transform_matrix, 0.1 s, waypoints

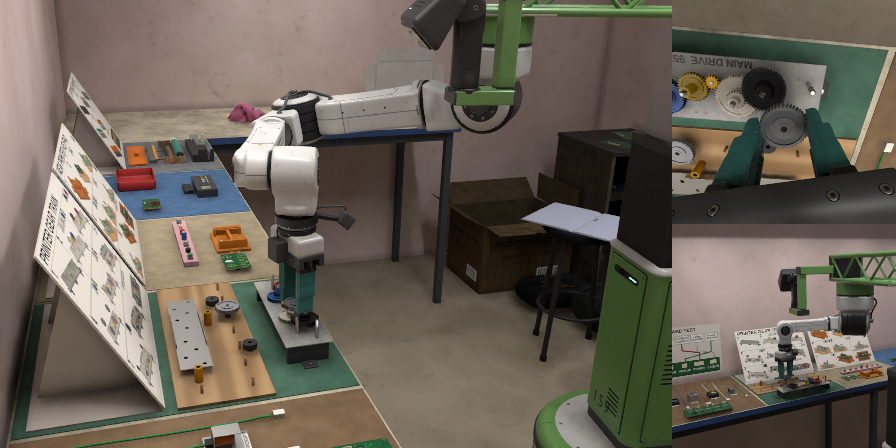R 696 166 101, 0 0 -100, -41 91 0, 42. Base. Camera 806 1258 626, -15 -93 -34, -99 15 2
matrix: -0.911 -0.413 0.000 0.696 -0.413 0.911 0.003 0.166 -0.001 0.002 -1.000 0.101; gripper: 0.042
base: 0.000 0.000 0.000

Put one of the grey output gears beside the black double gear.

matrix: -0.911 -0.412 -0.002 0.696 -0.412 0.911 0.002 0.166 0.000 0.003 -1.000 0.092; gripper: 0.033
